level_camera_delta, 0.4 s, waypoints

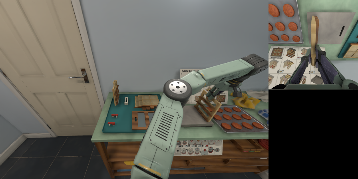R 495 351 458, -1 94 34, -100 0 -2, 9. Base. Camera 541, 0 55 84, 100 0 0

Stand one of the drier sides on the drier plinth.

R500500500500500500530 B500500500
